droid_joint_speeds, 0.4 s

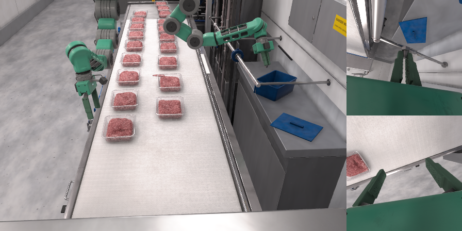R joints 19 34 26 62 129 148 -147, 601 -405 1303, 18 9 -98, 94 -32 14, 104. L joints 66 -39 83 65 69 -110 158, 312 614 1244, 61 2 -79, -4 100 0, 8. Torso joints 579. Base. Camera 1791 -431 2000, -81 25 -54, 30 95 0

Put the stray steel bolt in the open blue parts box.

[0.00, 0.00, 0.00, 0.00, 0.00, 0.00, 0.00, 0.00, 0.21, 0.24, -0.10, -0.25, -0.21, 0.02, 0.00, 1.00, 0.000, 0.000, 0.000, 0.000]
